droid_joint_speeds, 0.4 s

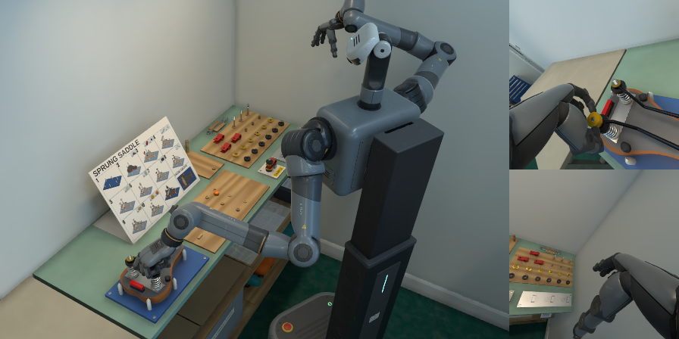R joints 61 87 -32 123 80 -85 53, 551 -254 500, 0 0 -100, 100 0 0, 96, tips 17 -13 122, 29 106 123, 6 107 125, -18 107 121. L joints -33 13 43 118 6 -75 48, 166 660 133, 2 -1 -100, -9 -100 1, 13, tips 16 -26 108, 26 -66 109, 6 -44 75, -13 -40 66. Torso joints 758. Base. Camera -789 953 1287, 65 -44 -62, -54 -84 3

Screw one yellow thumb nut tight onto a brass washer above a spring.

[0.00, -0.01, -0.01, -0.01, -0.01, 0.00, 0.00, 0.00, 0.000, 0.000, 0.000, 0.000, 0.000, 0.000, 0.000, 0.000, 0.000, 0.000, 0.000, 0.000, -0.48, 0.28, 0.07, -0.01, 1.18, 0.67, -1.25, 1.00, 0.001, -0.019, -0.006, -0.002, 0.022, -0.008, 0.000, -0.002, -0.011, 0.000, 0.000, -0.011, 0.000, 0.000, 0.000, 0.000]
